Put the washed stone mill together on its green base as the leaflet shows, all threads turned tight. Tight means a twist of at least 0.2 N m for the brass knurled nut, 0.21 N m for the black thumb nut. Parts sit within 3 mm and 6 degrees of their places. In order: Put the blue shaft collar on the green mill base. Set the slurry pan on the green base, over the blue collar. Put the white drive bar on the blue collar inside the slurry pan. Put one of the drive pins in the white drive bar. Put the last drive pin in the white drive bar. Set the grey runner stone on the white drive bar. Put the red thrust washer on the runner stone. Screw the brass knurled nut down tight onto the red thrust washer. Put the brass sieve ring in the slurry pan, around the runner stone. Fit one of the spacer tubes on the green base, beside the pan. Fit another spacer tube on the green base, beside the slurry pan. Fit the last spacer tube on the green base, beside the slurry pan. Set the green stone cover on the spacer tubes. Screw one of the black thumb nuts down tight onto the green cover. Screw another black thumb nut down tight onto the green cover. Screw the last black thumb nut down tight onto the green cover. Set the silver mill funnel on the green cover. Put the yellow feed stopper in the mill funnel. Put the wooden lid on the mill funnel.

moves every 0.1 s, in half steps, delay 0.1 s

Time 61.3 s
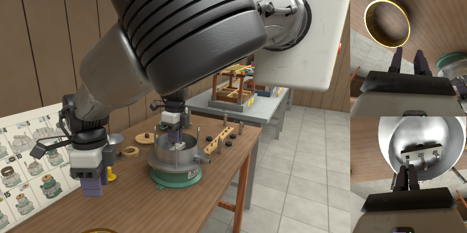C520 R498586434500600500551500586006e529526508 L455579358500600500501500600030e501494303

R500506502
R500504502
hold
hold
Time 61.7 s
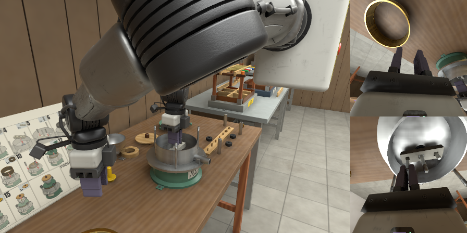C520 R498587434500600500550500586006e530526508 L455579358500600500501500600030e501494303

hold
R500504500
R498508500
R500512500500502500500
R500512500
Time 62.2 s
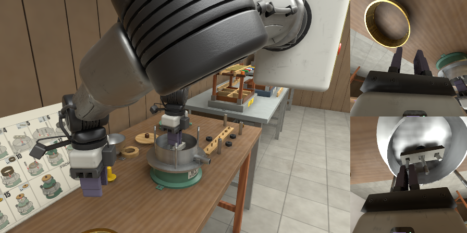C520 R498589434500600500551500586006e530527507 L455579358500600500501500600030e501494303

R500512500
R500510500
hold
hold
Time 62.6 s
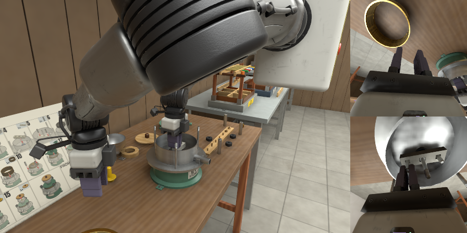C520 R498591434500600500551500586006e530528507 L455579358500600500501500600030e501494303

hold
R500508500
R500516500
hold
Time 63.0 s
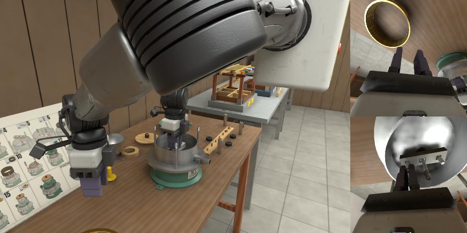C520 R498592434500600500551500586006e531529507 L455579358500600500501500600030e501494303

hold
hold
hold
R500502500500500500513
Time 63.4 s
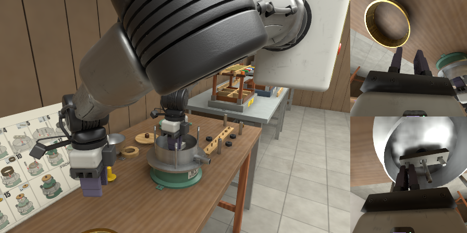C520 R498593434500600500551500586006e531529507 L455579358500600500501500600030e501494303

hold
hold
hold
hold
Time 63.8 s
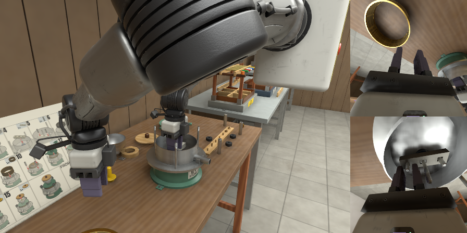C520 R498593434500600500551500586019e531529507 L455579358500600500501500600030e501494303

hold
hold
hold
hold
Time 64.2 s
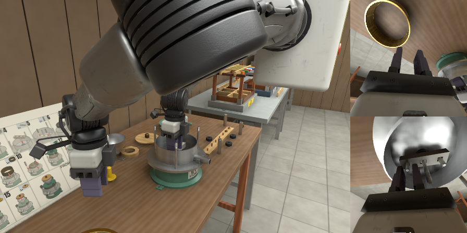C520 R498593434500600500551500586019e531529507 L455579358500600500501500600030e501494303

hold
R500496500
R500484500
R500466500
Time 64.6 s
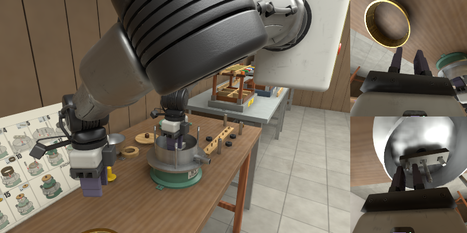C520 R498591434500600500551500586019e530529507 L455579358500600500501500600030e501494303

R498444502
R500430502500500500529
R500440508500504500500
R501456516500512500500
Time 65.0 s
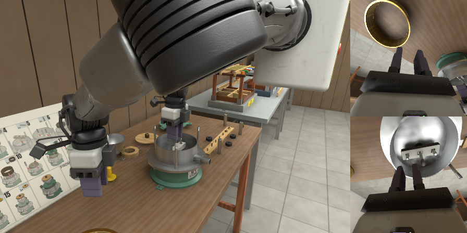C520 R498579434499600500552500585019e529523510 L455579358500600500501500600030e501494303

R501474543500532500500e508484539
R500490571500550498500
R502502587500558498500
R502508587500562500500
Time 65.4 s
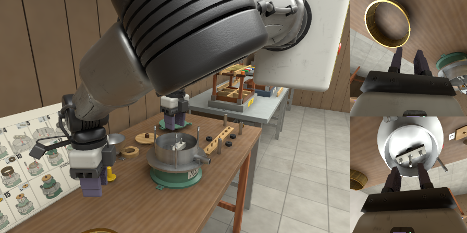C520 R498576450500600500580500560048e533521521 L455579359500600500501500600030e501494303

R502514587500562500500
R502520589500562500500
R502524589500562500500
R502528589500562500500
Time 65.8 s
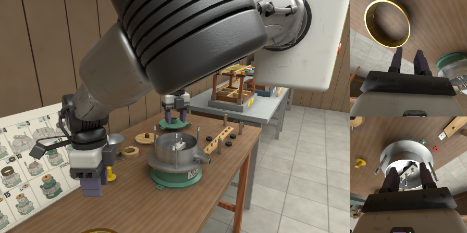C520 R499579467500600500597500523048e543525535 L455579359500600500501500600030e501494303

R500536588500564500500
R500544588500564500500
R502556587500560500500
R502566581500556500500
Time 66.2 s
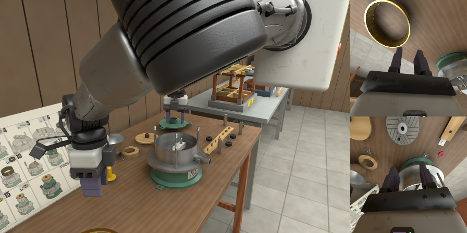C520 R499589486500600500597500477048e555531544 L455579358500600500501500600030e501494303

R502576567500546500500
R500576547500534500500
R499560527500520500500
R500538512
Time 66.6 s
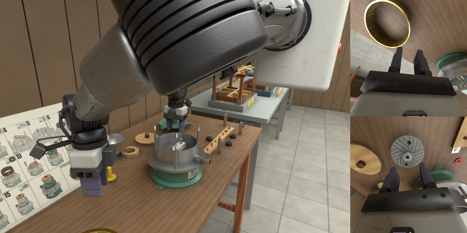C520 R499604497500600499588500452048e562538545 L455579358500600500501500600030e501494303

R501520504502502500500
R500510500
R500506498
hold
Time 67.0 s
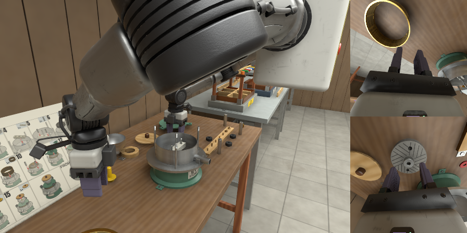C520 R499607497500600500587500451048e562539544 L455579358500600500501500600030e501494303

hold
hold
R498500500
hold
hold
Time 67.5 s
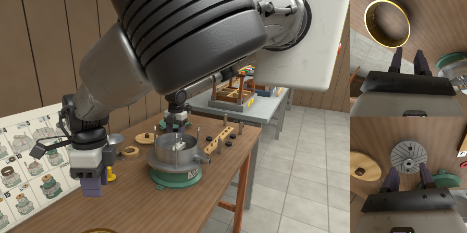C520 R499607497500600500587500451048e562539544 L455579358500600500501500600030e501494303

hold
R500510500500502500500e498498500
R500524500
R500532500500502500500
R502536500500502500460
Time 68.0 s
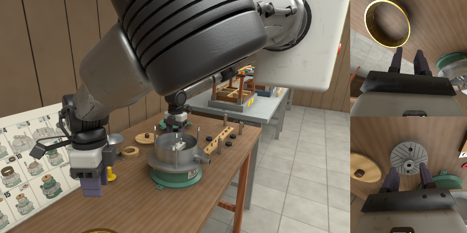C520 R499610497500600500587500450048e562540543 L455579359500600500501500600030e501495303

R500534500500502502460
R500528500500502500460
hold
R500504500
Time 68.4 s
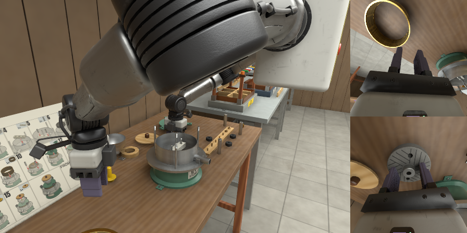C520 R499617497500600500586500449041e562543541 L455579358500600500501500600030e501495303

R500500500500498502460
hold
R500500502500500500500
hold
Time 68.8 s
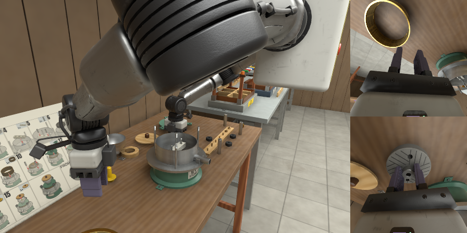C520 R499617497500600500586500449027e562543541 L455579358500600500501500600030e501495303

hold
hold
R500484500
R500464500
R497436496
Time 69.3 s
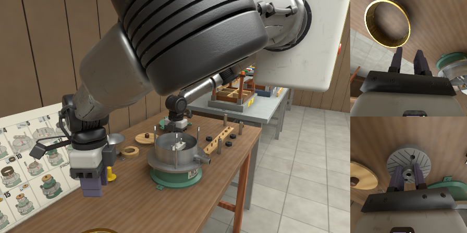C520 R499614497500600500586500449026e562542542 L455579358501600500501500600030e501495303

R496412491
R498400478498496500500
R500396469e478456513
R501402455500494500500
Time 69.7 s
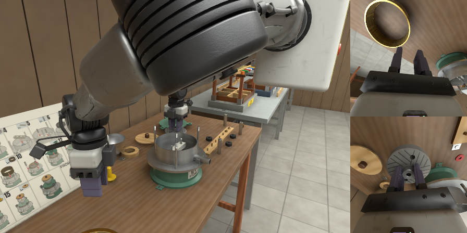C520 R499594493500600500587500451026e560534546 L455579358500600500501500600030e501494303

R498408443500492500500
R498418429500490500500
R499426418500488500500
R500440410500486500500
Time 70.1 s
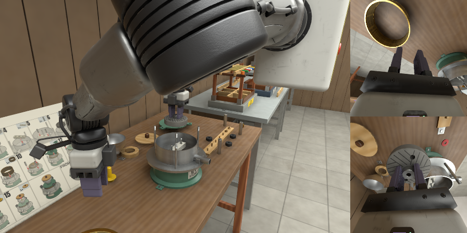C520 R499577479500600500590500457026e551528542 L455579358500600500501500600030e501494303

R501452404500486500500
R500464400500486500500
R501476398500486500500
R500492402500486500500
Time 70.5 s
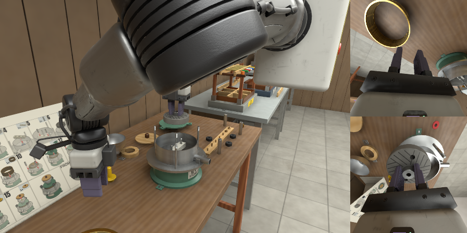C520 R500569458500600501594500467026e540527529 L455579358500600500501500600030e501494303

R500502412498488500500
R500508439498492500500
R501510465
R500508488500498500500
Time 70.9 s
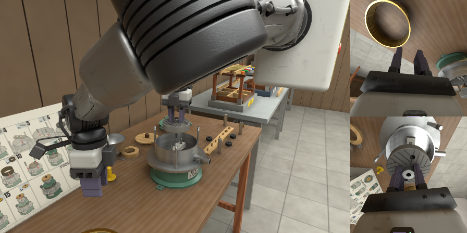C520 R500571443500600500596500473026e534529517 L455579358500600500501500600030e501494303

R499504496
R500502498
R500500500
hold
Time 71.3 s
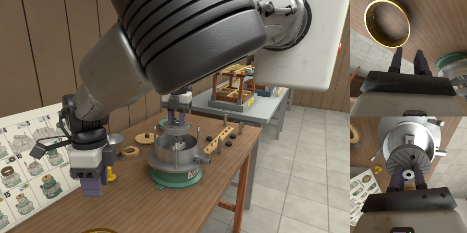C520 R500572443500600500596500473026e534529517 L455579358500600500501500600030e501494303

hold
R498498500
hold
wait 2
R500496500500490500500
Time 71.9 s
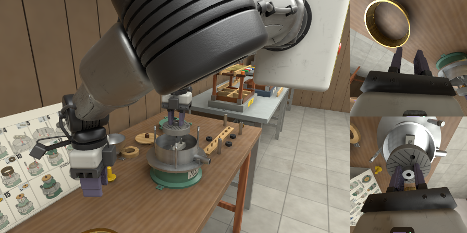C520 R500573443500600500596500473026e534529517 L455579358500600500501500600030e501494303

R500496500500482500500
R500496500502482500500
R500498500502484500500
R498498500500488500500
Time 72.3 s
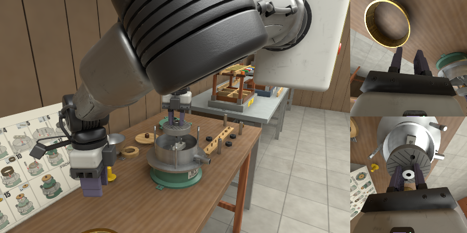C520 R500573443500600501599500486026e534528517 L455579358500600500501500600030e501494303

hold
R500496500500498500500
R500496500500498500500
hold
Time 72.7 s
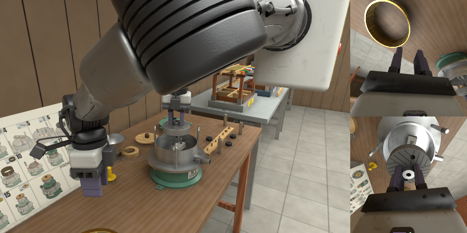C520 R500572443500600500599500489026e534528517 L455579358500600500501500600030e501494303

hold
hold
R500502500
R500506500
R500508500
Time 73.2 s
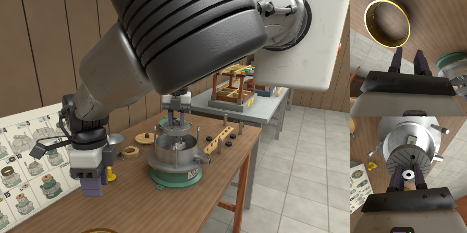C520 R500573443500600500599500489026e534528517 L455579358500600500501500600030e501494303

R500508500
R500508500e498496498
R500506500
R498502500
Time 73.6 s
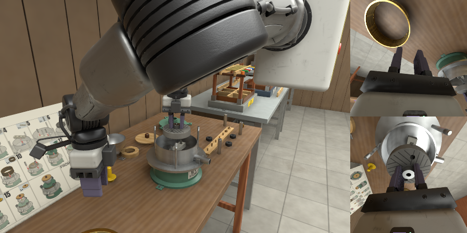C520 R500576443500600500599500489026e534528517 L455579358500600500501500600030e501494303

hold
hold
hold
R500508500
R500520500
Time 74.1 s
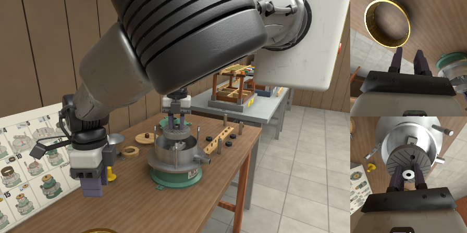C520 R500576443500600500599500489026e534529517 L455579358500600500501500600030e501494303

R500528500
R500526500
R500518500
R498510500
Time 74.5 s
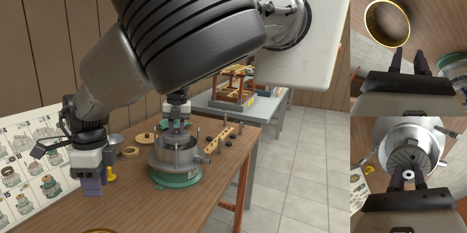C520 R500582443500600500599500489026e535532516 L455579358500600500501500600030e501494303

R498508500
R500508498
hold
hold
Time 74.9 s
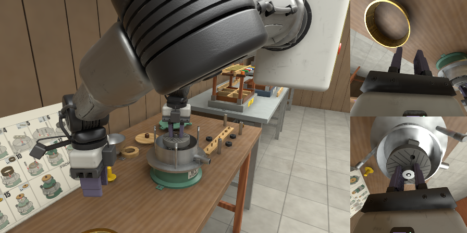C520 R500584443500600501599500489026e536532516 L455579359500600500501500600030e501494303

hold
R500494500
R500490500
R498488500500500502500
